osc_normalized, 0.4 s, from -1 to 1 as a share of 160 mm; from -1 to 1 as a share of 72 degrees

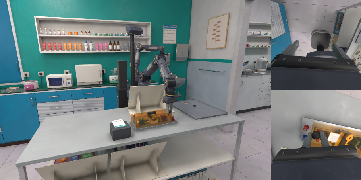R 64 -757 104, -1 0 -100, -93 -36 1, 26. L 420 151 384, 0 0 -100, 0 -100 0, 110. Base. Camera -479 -1739 537, 26 94 -23, 96 -27 -1

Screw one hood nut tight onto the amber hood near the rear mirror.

[0.003, 0.001, -0.001, 0.004, 0.002, -0.658, 0.70, 0.000, 0.000, 0.000, 0.000, 0.000, 0.000, -1.00, 0.000, 0.000, 0.000]
